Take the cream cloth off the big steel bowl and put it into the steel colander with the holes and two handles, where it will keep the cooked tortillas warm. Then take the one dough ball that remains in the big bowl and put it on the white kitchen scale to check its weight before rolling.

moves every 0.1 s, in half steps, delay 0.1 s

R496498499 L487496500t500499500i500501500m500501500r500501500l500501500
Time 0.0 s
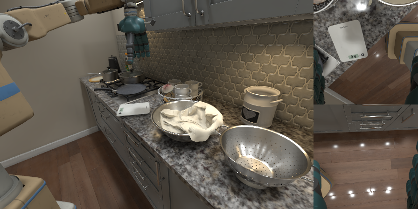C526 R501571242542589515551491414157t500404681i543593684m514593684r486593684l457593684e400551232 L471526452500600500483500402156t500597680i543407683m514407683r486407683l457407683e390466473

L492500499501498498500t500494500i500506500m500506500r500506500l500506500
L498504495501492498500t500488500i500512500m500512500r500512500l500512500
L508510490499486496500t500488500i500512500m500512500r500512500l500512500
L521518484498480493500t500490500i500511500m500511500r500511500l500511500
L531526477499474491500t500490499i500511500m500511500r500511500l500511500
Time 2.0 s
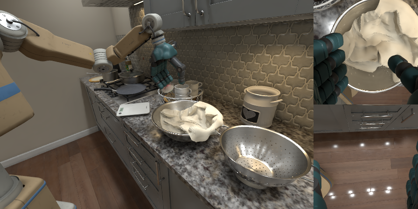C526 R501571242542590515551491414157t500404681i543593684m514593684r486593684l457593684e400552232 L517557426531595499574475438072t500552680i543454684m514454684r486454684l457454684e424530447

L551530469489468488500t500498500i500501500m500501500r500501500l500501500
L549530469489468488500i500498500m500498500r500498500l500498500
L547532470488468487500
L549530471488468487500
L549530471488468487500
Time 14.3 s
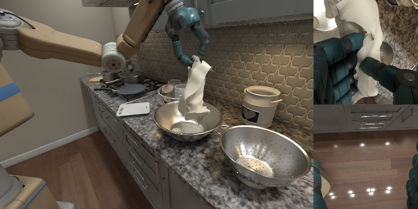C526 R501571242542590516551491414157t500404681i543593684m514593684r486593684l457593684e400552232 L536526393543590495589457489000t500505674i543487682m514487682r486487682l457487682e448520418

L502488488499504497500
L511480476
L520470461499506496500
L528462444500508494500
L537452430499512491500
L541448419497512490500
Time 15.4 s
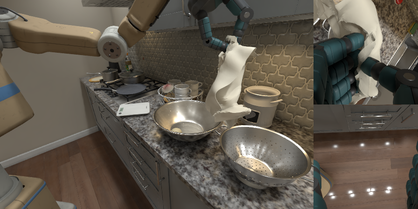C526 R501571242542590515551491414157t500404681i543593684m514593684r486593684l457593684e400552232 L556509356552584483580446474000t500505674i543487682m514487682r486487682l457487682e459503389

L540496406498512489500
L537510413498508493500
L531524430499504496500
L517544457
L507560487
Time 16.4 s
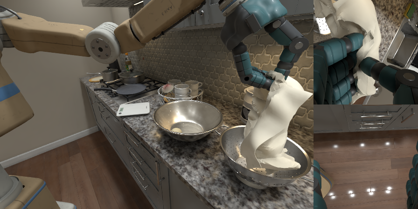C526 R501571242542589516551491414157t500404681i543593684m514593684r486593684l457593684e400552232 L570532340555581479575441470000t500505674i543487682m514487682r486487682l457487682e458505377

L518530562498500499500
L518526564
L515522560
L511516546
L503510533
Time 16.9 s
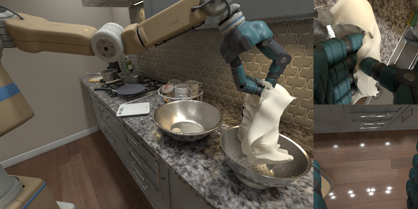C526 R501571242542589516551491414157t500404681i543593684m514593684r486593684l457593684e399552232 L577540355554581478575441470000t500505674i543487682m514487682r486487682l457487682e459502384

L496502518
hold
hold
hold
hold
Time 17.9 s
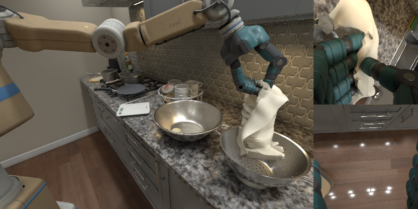C526 R501571242542589516551491414157t500404681i543593684m514593684r486593684l457593684e400552232 L578540357555581479575441470000t500505674i543487682m514487682r486487682l457487682e459501385

hold
hold
hold
hold
hold
hold
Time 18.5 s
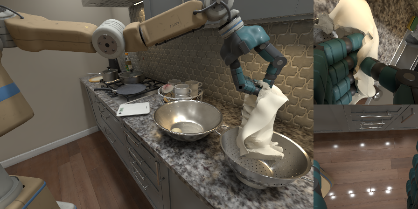C526 R501571242542589516551491414157t500404681i543593684m514593684r486593684l457593684e400552232 L578540357555581479575441470000t500505674i543487682m514487682r486487682l457487682e459501385

hold
hold
hold
L485506501
L480520502
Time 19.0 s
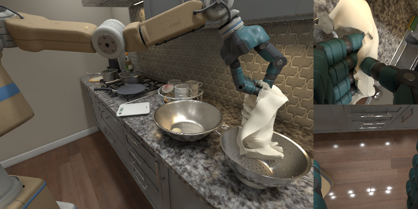C526 R501571242542589516551491414157t500404681i543593684m514593684r486593684l457593684e400552232 L577542357555581479575441470000t500505674i543487682m514487682r486487682l457487682e459502385

L474540501
L473552499
L472558494
L473558486
L474560478499500497500
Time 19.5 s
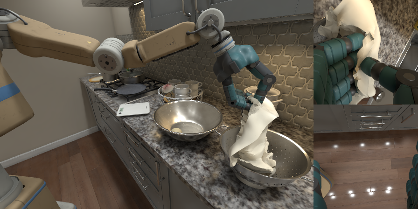C526 R501571242542590516551491414157t500404681i543593684m514593684r486593684l457593684e400552232 L572556355555581479575441470000t500505674i543487682m514487682r486487682l457487682e455518387

L476556472498500493500
L478554467496500492500
L482554466496500492500
L490556469497502490500
L497558471497502490500
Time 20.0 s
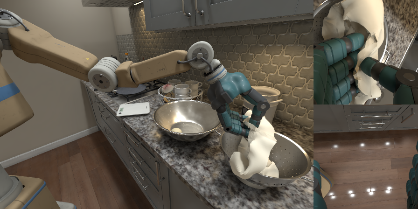C526 R501571242542589516551491414157t500404681i543593684m514593684r486593684l457593684e400552232 L568572346560576476571435471000t500505674i543487682m514487682r486487682l457487682e448532383

L503554480496500492500
L507544486496500492500
L508536494496500494500
L508528496498500495500
L505522498498500495500
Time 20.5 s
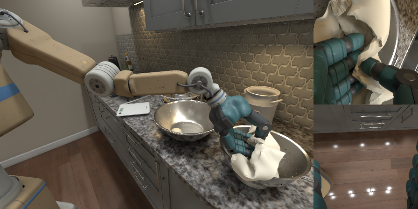C526 R501571242542589516551491414157t500404681i543593684m514593684r486593684l457593684e400552232 L572586342565572474566430473000t500505674i543487682m514487682r486487682l457487682e447532380

L503516497
L497506501
hold
hold
hold
hold
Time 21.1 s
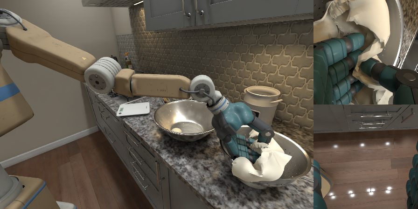C526 R501571242542589516551491414157t500404681i543593684m514593684r486593684l457593684e400552232 L574588341565571474566430474000t500505674i543487682m514487682r486487682l457487682e449529378

hold
hold
L487492506
hold
hold
hold
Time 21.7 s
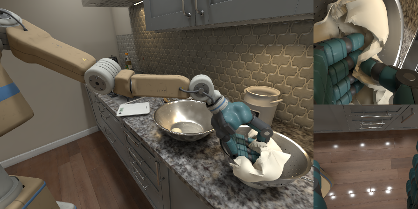C526 R501571242542589516551491414157t500404681i543593684m514593684r486593684l457593684e400552232 L573588342565571474566430474000t500505674i543487682m514487682r486487682l457487682e449530379

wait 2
Lt500491496i500508497m500508497r500508497l500508497
Lt500502501i500502499m500502499r500502499l500502499
Lt500513506i500497501m500497501r500497501l500497501
Lt500516507i500495501m500495501r500495501l500495501
Lt500518507m500495501r500495501
Lt500510503
Lt500505501
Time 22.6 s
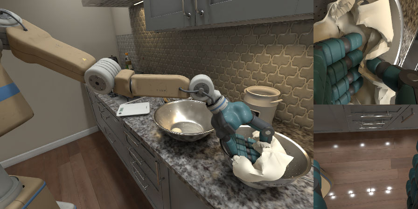C526 R501571242542589516551491414157t500404681i543593684m514593684r486593684l457593684e400552232 L573588342565571474566430474010t500519680i543483683m514483683r486482683l457483683e449530379

Lt500501500
Lt500503500i500497500m500497500r500497500l500496500
L491492501
Ll500496500
Lt500501500i500499500m500499500r500499500l500498500
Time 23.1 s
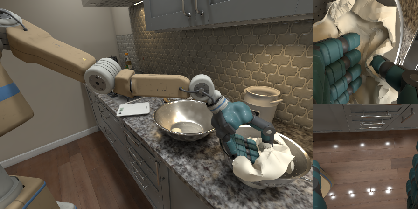C526 R501571242542589516551491414157t500404681i543593684m514593684r486593684l457593684e400552232 L574587341565571474566430474018t500523681i543479684m514479684r486479684l457479684e449529378

Lt500504500i500497500m500497500r500497500l500496500
Li500497500m500497500r500497500
hold
hold
Ll500498500
L489492502
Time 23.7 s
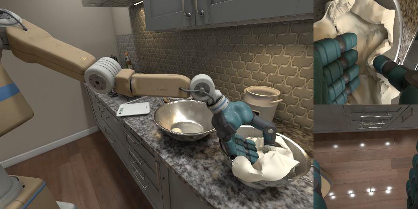C526 R501571242542589516551491414157t500404681i543593684m514593684r486593684l457593684e400552232 L574587341565571474566430474025t500527681i543476684m514476684r486476684l457476684e449529378

L486488504t500503500i500497500m500497500r500497500l500495500
L481480506502500501500t500500499i500500499m500500499r500500499l500498500
L475470510504502501500t500505500i500495500m500495500r500495500l500492500
L473462512507504505500t500502500i500499500m500499500r500499500l500496500
L469456517509506510500t500506500i500495500m500495500r500495500l500490500
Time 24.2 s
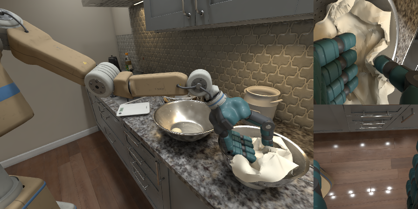C526 R501571242542589516551491414157t500404681i543593684m514593684r486593684l457593684e400552232 L570582343564573475567432471032t500530680i543472683m514472683r486472683l457472683e446534381

L465448520511506512500t500503500i500499500m500499500r500499500l500497500
L461440531514506514500t500506500i500495500m500495500r500495500l500495500
L458432540517508517500t500504500i500499500m500499500r500499500l500498500
L459432543517510517500t500506500i500495500m500495500r500495500l500495500
L465440539516508516500t500507500i500494500m500494500r500494500l500494500
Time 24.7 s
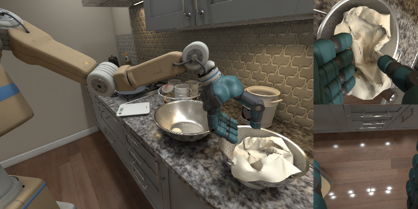C526 R501571242542589516551491414157t500404681i543593684m514593684r486593684l457593684e400552232 L559566352551584483573447456044t500536681i543466684m514466684r486466684l457466684e447533386

L473454533512506513500
L479466522509504510500
L487478512
L494488504501502503500
L497496503
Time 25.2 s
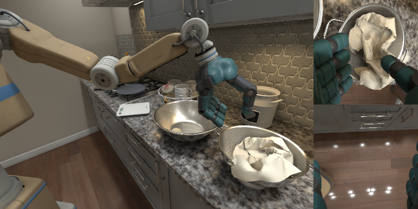C526 R501571242542589516551491414157t500404681i543593684m514593684r486593684l457593684e400552232 L556561356545588487574454451053t500541681i543462684m514462684r486462684l457462684e450529387

hold
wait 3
L498498499
hold
hold
L497496501
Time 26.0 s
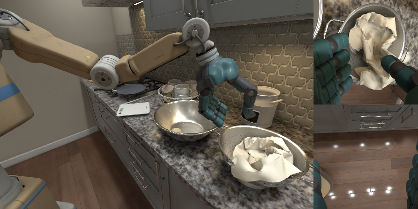C526 R501571242542589516551491414157t500404681i543593684m514593684r486593684l457593684e400552232 L556561356545588487574455451053t500541681i543462684m514462684r486462684l457462684e450529387

hold
L495496502t500503500i500497500m500497500r500497500l500497500
L490498511504506499500t500508500i500492500m500492500r500492500l500492500
L482500521509512499500t500510500i500490500m500490500r500490500l500490500
L471504534513522500500
L462508548517530500500
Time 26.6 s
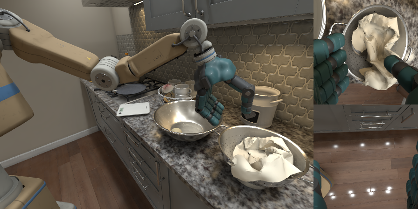C526 R501571242542589516551491414157t500404681i543593684m514593684r486593684l457593684e400552232 L553562360544589488569458442069t500548681i543453684m514453684r486453684l457453684e448532390

L453510560522538499500
L447512566523544500500
L446512570525546500500
L446514568525546500500
L446518568525546502500
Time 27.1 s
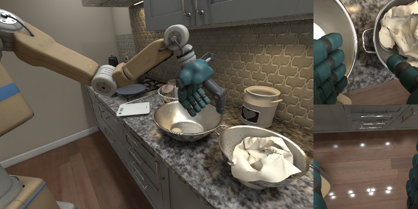C526 R501571242542589516551491414157t500404681i543593684m514593684r486593684l457593684e400552232 L538566379541591492535476409072t500551681i543452684m514452684r486452684l457452684e440542404

L446520568525546502500
L449522567525548502500
L449526567524548504500
L449530565524546504500
L451532561522544504500
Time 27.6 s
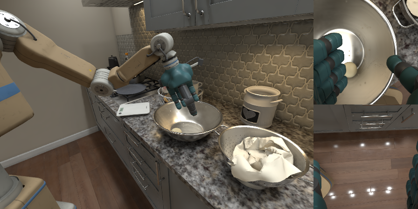C526 R501571242542590516551491414157t500404681i543593684m514593684r486593684l457593684e400552232 L526573395537593496495498400073t500551681i543452684m514452684r486452684l457452684e429548420

L455530554520542505500
L461526545518536504500
L472518532512526502500
L481512519508516503500
L490504509504508501500
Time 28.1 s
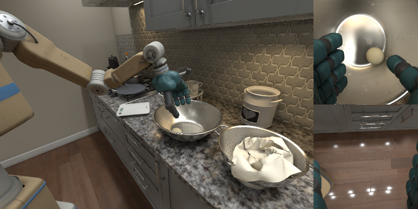C526 R501571242542590515551491414157t500404681i543593684m514593684r486593684l457593684e400552232 L517580406534594498466511407073t500551681i543452684m514452684r486452684l457452684e421550429

hold
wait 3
L496496499
L497496497
hold
hold
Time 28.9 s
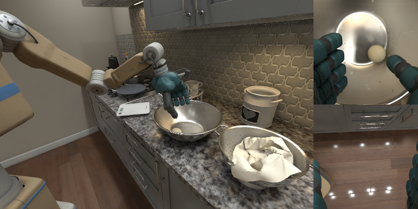C526 R501571242542590515551491414157t500404681i543593684m514593684r486593684l457593684e400552232 L517581407534594499465511407073t500551681i543452684m514452684r486452684l457452684e421550429

hold
L497506497t500499500i500501500m500501500r500501500l500501500
L495522496501500503500t500497500
L494542494501502504500t500499500
L494554492501502504500t500498500i500501500m500501500r500501500l500501500
L494564494501502504500i500502500m500502500r500502500l500502500
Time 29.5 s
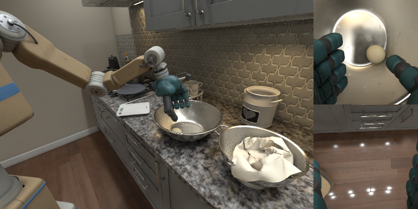C526 R501571242542590515551491414157t500404681i543593684m514593684r486593684l457593684e400552232 L517588406532595499464511407071t500550681i543453684m514453684r486453684l457453684e419553426

L493566491501502504500t500497500i500501500m500501500r500501500l500501500
L494554494i500501500m500501500r500501500l500501500
L496540494500500500500t500499500i500501500m500501500r500501500l500501500
L495530496
L496524499t500499500i500503500m500503500r500503500l500503500
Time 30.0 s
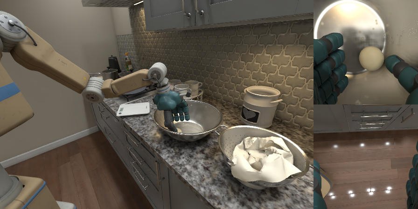C526 R501571242542589515551491414157t500404681i543593684m514593684r486593684l457593684e400552232 L516604404529596499463510408068t500548681i543454684m514454684r486454684l457454684e417558421

L497518503t500497500i500501500m500501500r500501500l500501500
L499516504
L499514504t500497500i500501500m500501500r500501500l500501500
L496514505t500498500i500502500m500502500r500502500l500502500
L495512507t500499500
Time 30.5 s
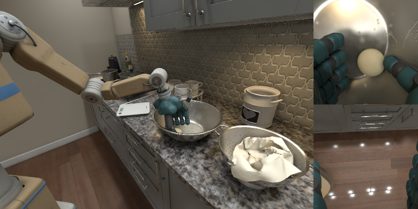C526 R501571242542589516551491414157t500404681i543593684m514593684r486593684l457593684e400552232 L517608405529596498463510408062t500543680i543455684m514455684r486455684l457455684e416558421

L495512507t500499500i500503500m500503500r500503500l500503500
L496510505
L496506505t500500501i500503500m500503500r500503500l500503500
Lt500500501
Lt500499501i500502500m500502500r500502500l500502500
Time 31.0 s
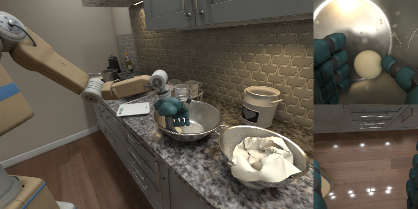C526 R501571242542590516551491414157t500404681i543593684m514593684r486593684l457593684e400552232 L517610406529596498463510408054t500539680i543459684m514459684r486459684l457459684e416558421

Lt500499500i500502499m500502499r500502499l500502499
Lt500499500i500502500m500502500r500502500l500502500
Lt500499500i500502500m500502500r500502500l500502500
L496500501
Lt500499500i500502500m500502500r500502500l500502500
hold
Lt500499500
Li500501500m500501500r500501500l500501500
L496492501
L497480501i500501500m500501500r500501500l500501500
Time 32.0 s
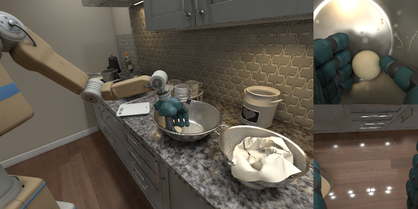C526 R501571242542590516551491414157t500404681i543593684m514593684r486593684l457593684e400552232 L517610406529596499463510408048t500537680i543463684m514463684r486463684l457463684e416558421

L499464502t500499500i500501500m500501500r500501500l500501500
L501448503
L500432506501498498500t500496501i500505500m500505500r500505500l500505500
L496414511500496494500
L493406514500494489500t500496500i500505500m500505500r500505500l500505500
